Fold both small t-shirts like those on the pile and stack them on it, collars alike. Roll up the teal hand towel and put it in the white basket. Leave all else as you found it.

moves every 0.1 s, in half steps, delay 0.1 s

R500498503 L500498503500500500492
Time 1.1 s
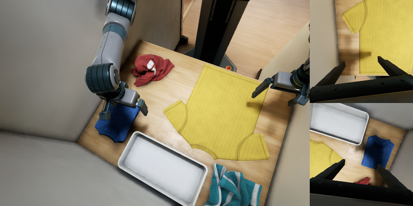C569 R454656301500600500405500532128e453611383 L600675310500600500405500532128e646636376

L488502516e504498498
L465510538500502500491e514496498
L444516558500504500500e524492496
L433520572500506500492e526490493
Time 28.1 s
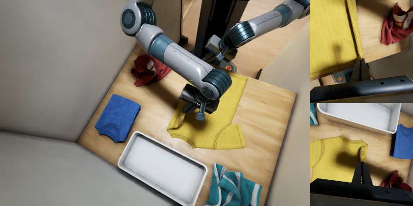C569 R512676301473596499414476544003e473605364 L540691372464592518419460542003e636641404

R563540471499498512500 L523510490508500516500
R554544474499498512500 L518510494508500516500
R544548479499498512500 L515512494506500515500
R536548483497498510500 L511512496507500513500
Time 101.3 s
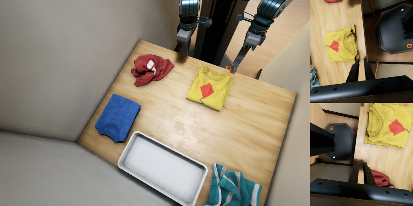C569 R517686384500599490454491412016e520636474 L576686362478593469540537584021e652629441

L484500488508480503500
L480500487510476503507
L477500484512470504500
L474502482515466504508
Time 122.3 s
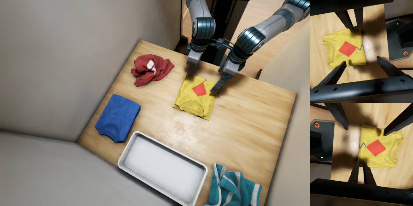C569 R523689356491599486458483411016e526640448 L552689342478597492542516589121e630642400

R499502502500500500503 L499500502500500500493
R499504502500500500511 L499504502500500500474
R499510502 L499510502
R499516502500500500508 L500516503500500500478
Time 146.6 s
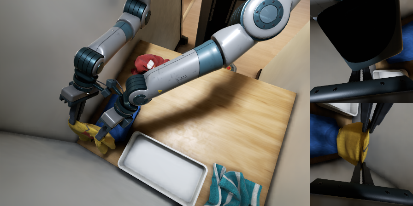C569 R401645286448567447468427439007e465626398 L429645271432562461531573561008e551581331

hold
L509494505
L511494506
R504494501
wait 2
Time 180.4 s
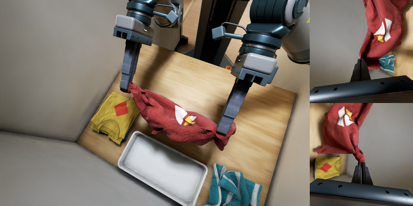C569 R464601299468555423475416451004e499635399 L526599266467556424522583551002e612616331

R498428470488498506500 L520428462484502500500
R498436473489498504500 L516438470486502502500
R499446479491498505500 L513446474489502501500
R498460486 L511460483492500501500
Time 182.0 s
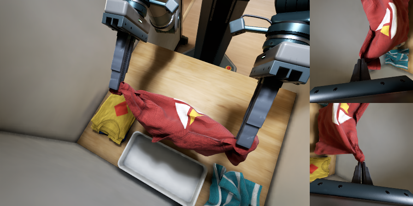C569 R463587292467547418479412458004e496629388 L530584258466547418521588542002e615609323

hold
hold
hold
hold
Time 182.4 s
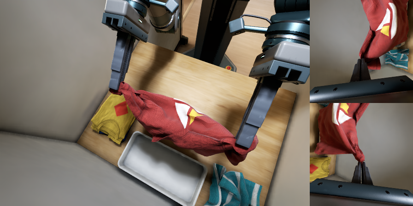C569 R463587292467547418479412458004e496629388 L530584258466547418521588542002e615609323

hold
hold
hold
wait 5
Le487508510
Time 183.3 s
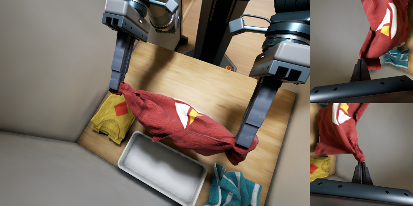C569 R463587292467547418479412458004e496629388 L530584258466547418521588542002e615609323

L500496503e469522527
Le448538543
Le436544556
Le426546562
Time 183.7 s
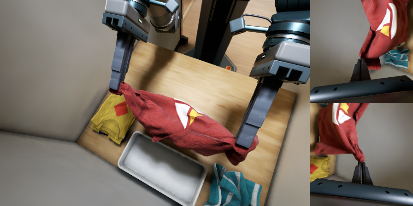C569 R463586292467547418479412458004e496629388 L530584258466547419521588542002e612612326

Le423542566
Le434532555
R500496503
hold
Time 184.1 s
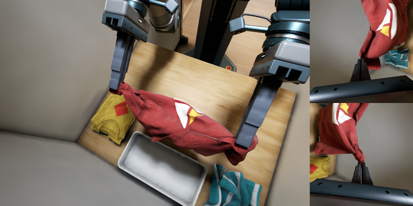C569 R463587292467547418479412458004e496629388 L530584258465547419522588542002e601618335

hold
hold
L502498501
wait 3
R499500502500500500500 L504496501500500500500
R498504503 L506496499
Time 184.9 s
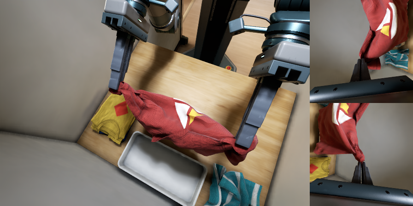C569 R463586292467547418479412458004e495629387 L530584258466547418521588542002e598620337

R493510505503500500500 L512494497503502500500
R491514508504500498500 L517494495504504501500
R487518510504500498500 L521492493506504499500
R486522512504500498500 L522492492506506499500
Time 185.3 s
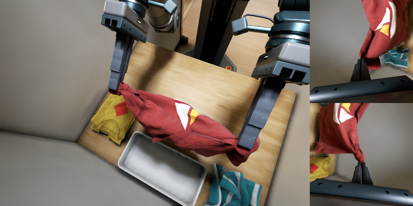C569 R462588293468548418478412457004e495629388 L531583257465548419522588542002e599619337

R483524512504500498500 L525490491506506499500
R483526512505500497500 L525488491507506501500
R484524510505500497500 L523488490
R487520510e497502508 L522490492506504499500
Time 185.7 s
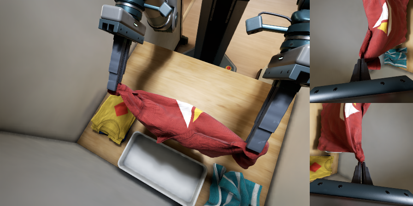C569 R460591294468550419477414455004e493630390 L534583256463550422523586545002e601617334

R488516509504500498500e501502506 L518494494506504499500
R492510507e502502504 L514494495
R496506505
R499502504 L504496501
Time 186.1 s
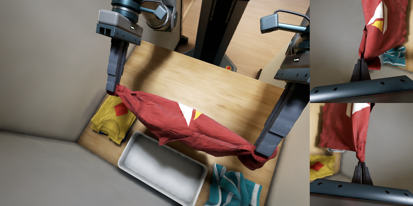C569 R458595295469552421476415453004e493631392 L537582254461553424524585547002e603616331

hold
hold
hold
hold
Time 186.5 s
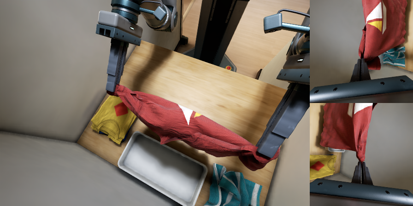C569 R458595295469553421476415453004e493631392 L538581254461553425524585547002e603616331

hold
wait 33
R499498504 L504498501
R496500505 L506498499
R493504505 L510498497
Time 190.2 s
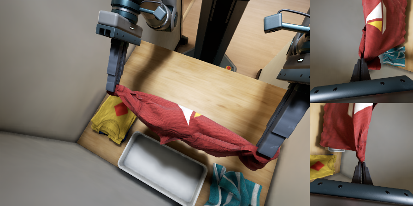C569 R458595295469553421476415453004e493631392 L538581254461553425524585547002e603616331

R492506507 L514500495
R491508508 L518500494
R490510510 L521500493
R491508508 L518498494
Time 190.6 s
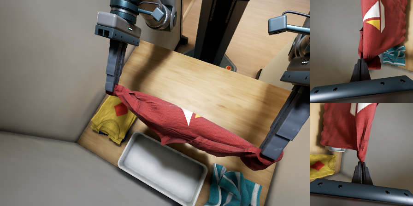C569 R456596296469553421476415453004e492631393 L540582253461553425524585547002e605616331

R492506507 L512498497
L508498499
hold
hold
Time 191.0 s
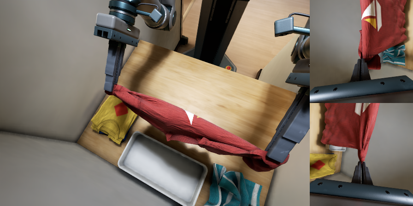C569 R455598296469553421476415453004e492632395 L542582252461553425524585547002e607616331

hold
L500498503
hold
hold
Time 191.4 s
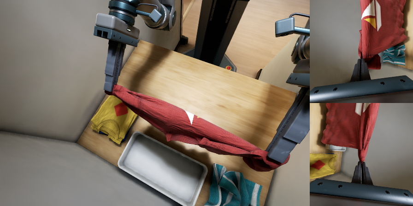C569 R455598296469553421476415453004e491632395 L542582252461553425524585547002e607616331

hold
hold
hold
hold
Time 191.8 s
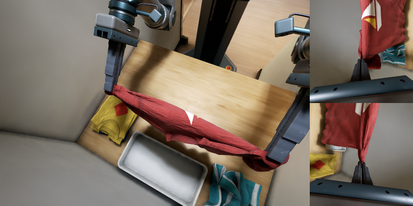C569 R455598296469553421476415453004e491632395 L542582252461553425524585547002e607616331

hold
hold
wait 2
R500502500 L502502501
R500506497 L501506498
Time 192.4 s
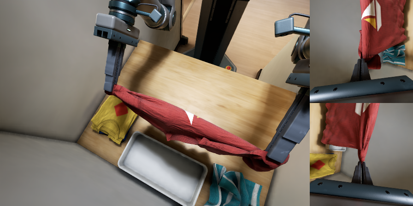C569 R455598296469553421476415453004e491632395 L542582252461553425524585547002e607616331

R501514493 L501514493e499508507
R500520490 L500520487e501510511
R500528487 L500528484
R500532484 L500532484
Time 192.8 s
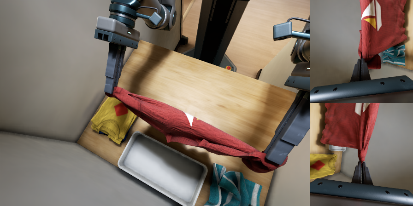C569 R455599295469553421476415453004e492633396 L542584251461553425524585547002e607617332

R500536487 L501536488
R502540491 L502538491
R504542498 L504540498
R506544505500500500500 L508544506
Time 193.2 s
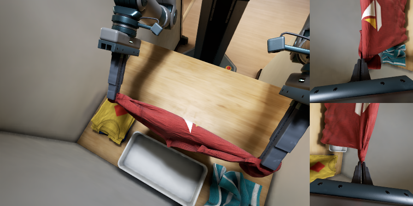C569 R455605293469553421476415453004e493634399 L541589248461553425524585547002e609619334

R510548516503500500500e523516536 L513546515501500498500
R515552527 L516552525502500497500
R520558536505502497500 L521556534505500497500
R524564544507502498500 L525562543505500497500e524532547
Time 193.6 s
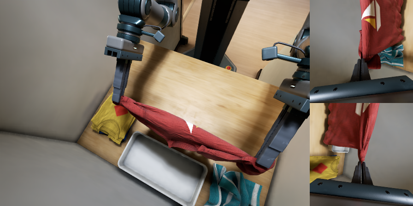C569 R456611293469553421476416452004e496636404 L542596249461554425524584548002e612622338

R529568551508502496500 L529564551508500496500
R533572559510502497500 L533568559508500496500
R536576564511502496500 L535572566509500495500
R538578568511502496500 L539576571511500493500
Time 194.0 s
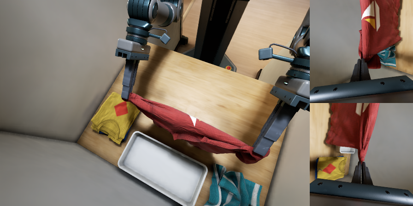C569 R460623301469557424474418449004e500639414 L547606256462557427526582551002e616628346

R539578574512502494500e544512580 L540578575512500494500
R539580576512502494500e546510581 L541578578512500494500
R541580578514502495500e547506583 L542580579512500494500
R541580578514502495500e546504584 L544580580513500493500
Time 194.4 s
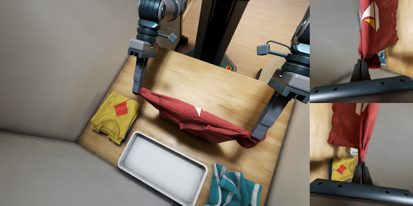C569 R466635311470562428471422445004e507642426 L552618267464562430528578555002e624633356

R541578578514502495500e544500583 L543580582513500493500
R541578578514502495500e543498582 L543580582513500493500
R540576575514502495500e541496578 L541578580513500493500
R537574572514502495500e539492574 L541578578512500494500
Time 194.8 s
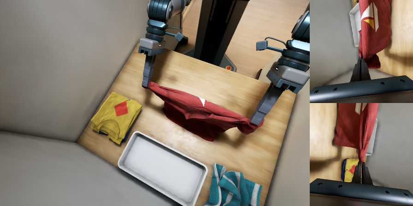C569 R472647323471568432469427440004e514642440 L559631279466568435531574560002e631637369

R533568569514502495500e534490567 L539574576511500493500
R530562562512502494500e530490559 L534570570511500493500
R523544546e521494542 L526550551
Re513496523 L515528530505500497500
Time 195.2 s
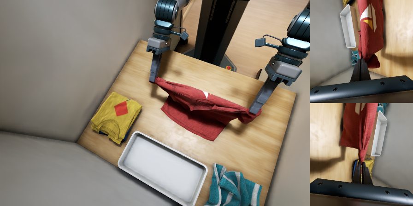C569 R477658333472573437467431435004e519641451 L565643290468573439533569565002e639638381

hold
hold
R499500502
hold
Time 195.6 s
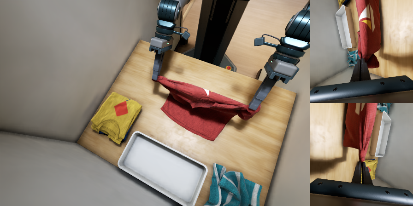C569 R479661336472574439466433434004e521640454 L567646294469574441534567566002e641639384

hold
hold
hold
hold
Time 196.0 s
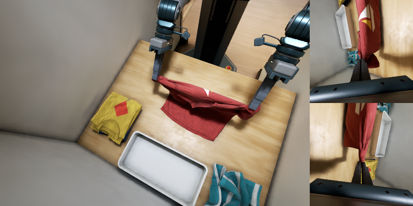C569 R479661336472574439466433434004e521640454 L567646294470574441534567566002e641639384

hold
hold
hold
hold
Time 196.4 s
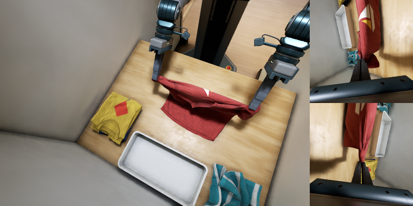C569 R479661336472574439466433434004e521640454 L567646294470574441534567566002e641639384

hold
hold
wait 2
R508516519503500500500 L510520523503500500500
R516532535507500498500 L521542542505500497500e521502547
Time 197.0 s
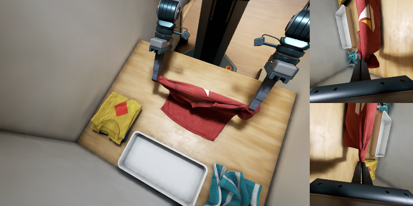C569 R479661336472574439466433434004e521640454 L567646294470574441534567566002e641639384

R525550550510500497500 L530564562509500495500e533502569
R530556559511500496500 L537572572511500493500e538498575
R532558560512500494500 L538578578512500494500e541494578
R532560563515500494500 L541582580513500493500e545490579
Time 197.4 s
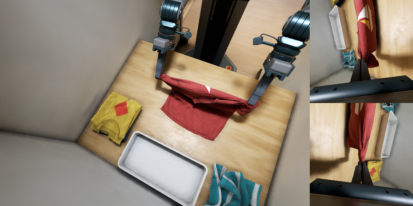C569 R482668343473577443465437431004e523639459 L571655302471578444536563569002e645639392

R530560562515502494500 L541584580513500493500e545488579
R532562563515502494500 L543584582513500493500e544484577
R530560562515502494500 L543584582513500493500
R530556562515500494500 L541582583513500493500
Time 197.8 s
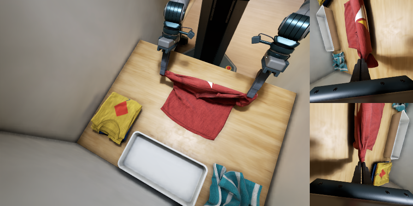C569 R487678352476582449462443427004e527637466 L577669314474582449538557573002e651637405

R529554561515500494500 L541580580513500493500
R527552557512500494500e520484533 L538576578513500493500
R526550554512502494500 L537572572512500494500
R525546550511502496500 L534568567512500494500
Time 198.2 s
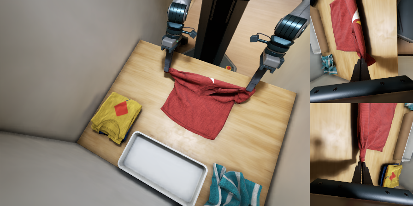C569 R492686361478586455461450423004e529634472 L583681326477586455540550577002e658634415

R523542546511502496500 L530562562509500495500
R519538540511500496500 L527556557509500495500e515484542
R516532535508500496500 L525548550509500495500e512486537
R514526531508500496500 L519540540e508490529
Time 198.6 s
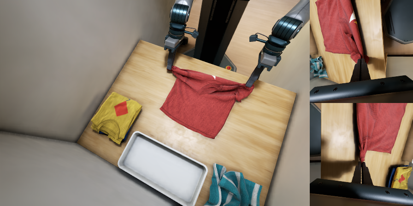C569 R495693368479589460459455421004e532632476 L588691336479589460541545579002e662631422

R510520523 L515530530505500497500
R506512515 L511520521
R504508508 L506510512
hold
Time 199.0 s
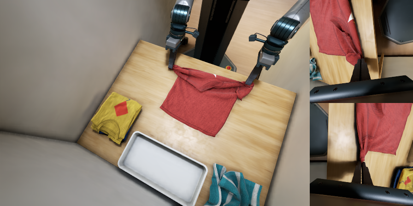C569 R497696371481590462459457420004e533631478 L591695340480590462541543580002e663629426

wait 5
R497500500 L500500500
hold
hold
R497498498500500500510
R497496495500500500518
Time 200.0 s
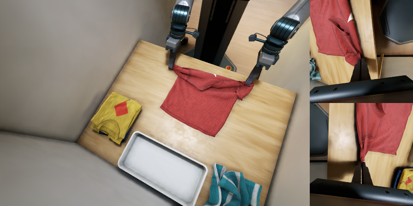C569 R497696371481591462459457420004e533631478 L591696341480591462542543580002e663629426

R495494491
R493492487500500500526
R493492487
R493492489
